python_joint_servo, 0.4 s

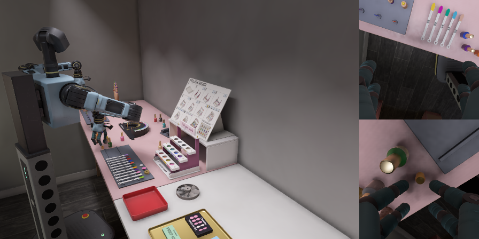R joints 65 19 -99 118 -117 82 68, 264 20 804, -5 7 -100, -83 -56 0, 26, tips 19 -21 131, 19 21 131, -19 22 131, -19 -21 131. L joints 44 101 -36 119 -79 94 -68, 356 422 1016, 0 0 -100, 0 -100 0, 112, tips 19 66 131, 19 -66 131, -19 -66 131, -19 66 131. Torso joints 683. Base. Camera -388 -1362 1458, 66 67 -33, 71 -70 -1
right.servo_j([1.133, 0.332, -1.724, 2.066, -2.045, 1.439, 1.185])
right.gripper.move(0.026)
right.move_thumb(0.019, -0.021, 0.131)
right.move_index(0.019, 0.021, 0.131)
right.move_middle(-0.019, 0.022, 0.131)
right.move_ring(-0.019, -0.021, 0.131)
left.servo_j([0.767, 1.756, -0.623, 2.069, -1.381, 1.640, -1.186])
left.gripper.move(0.112)
left.move_thumb(0.019, 0.066, 0.131)
left.move_index(0.019, -0.066, 0.131)
left.move_middle(-0.019, -0.066, 0.131)
left.move_ring(-0.019, 0.066, 0.131)
torso.move(0.683)
base.move(0.000, 0.000, 0.000)

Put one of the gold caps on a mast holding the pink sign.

right.servo_j([1.092, 0.323, -1.770, 2.019, -2.100, 1.393, 1.166])
right.gripper.move(0.027)
right.move_thumb(0.019, -0.021, 0.130)
right.move_middle(-0.019, 0.021, 0.131)
